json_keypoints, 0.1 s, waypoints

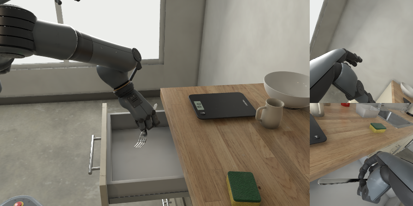R 365 -547 927, 31 4 -95, -23 -97 -11, 0, tips 16 39 107, 24 52 109, 6 44 70, -13 41 62. L 582 68 1212, 18 -92 -36, -98 -13 -17, 96, tips 17 13 122, 29 -106 124, 6 -107 125, -18 -107 121. Camera -255 -1038 1487, 69 51 -52, 61 -79 2
{"right": {"points": [327.3, -550.9, 1041.2, 367.1, -536.9, 928.4, 362.5, -556.2, 926.2], "thumb": [15.9, 38.7, 107.0], "index": [24.4, 52.3, 108.7], "middle": [5.6, 43.9, 70.3], "ring": [-13.3, 41.1, 62.3]}, "left": {"points": [560.9, 178.4, 1255.0, 525.8, 61.0, 1202.5, 639.2, 75.7, 1222.0], "thumb": [16.8, 12.6, 122.0], "index": [29.1, -105.9, 123.5], "middle": [5.6, -106.9, 124.6], "ring": [-18.0, -107.0, 121.0]}}

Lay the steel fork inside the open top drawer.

{"right": {"points": [323.5, -543.2, 919.0, 362.2, -526.8, 806.2, 358.8, -546.4, 803.9], "thumb": [17.4, 41.2, 106.0], "index": [24.4, 49.4, 107.0], "middle": [5.6, 43.9, 70.4], "ring": [-13.3, 41.4, 62.3]}, "left": {"points": [560.9, 178.0, 1255.0, 525.8, 60.6, 1202.5, 639.2, 75.3, 1222.0]}}
